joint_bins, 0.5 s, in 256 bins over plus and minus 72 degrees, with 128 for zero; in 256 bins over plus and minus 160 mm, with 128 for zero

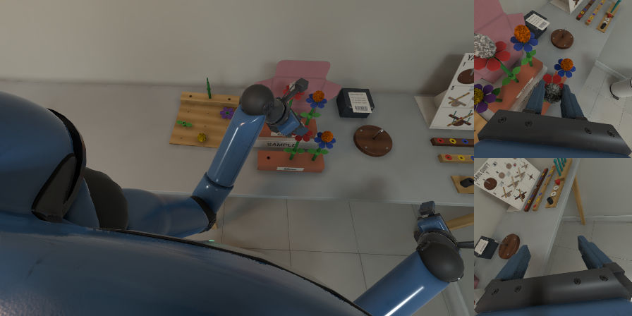R joints 30 -15 128 0 -58 -158, 453 -431 962, 71 -41 -57, -65 -70 -30, 94. L joints -14 15 122 20 -98 159, 548 16 1059, 48 -48 -73, -71 -71 0, 33. Torso joints 695. Base. Camera 91 26 1604, 45 19 -87, 39 -92 0

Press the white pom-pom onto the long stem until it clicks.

128 128 128 128 128 128 255 126 129 120 126 135 127 0 128 128 128 128
